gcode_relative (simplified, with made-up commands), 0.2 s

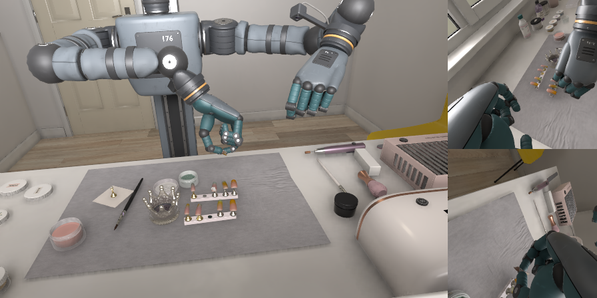R 428 142 73, 43 -4 -90, -20 97 -14, 0, tips 17 37 106, 19 52 108, 6 44 69, -10 41 61, -21 40 55. L 451 291 162, -15 -17 -97, -77 64 0, 24, tips 16 -20 107, 17 -74 107, 6 -44 74, -10 -41 66, -22 -39 60. Camera 983 102 384, -88 6 -47, 10 99 -5

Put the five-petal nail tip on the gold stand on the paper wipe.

T1 G91 G1 X-3.2 Y-0.2 Z10.0 A-2.2 B-4.3 C5.8 S0.0
T2 G91 G1 X0.0 Y0.0 Z0.0 A0.0 B0.0 C0.0 S23.8
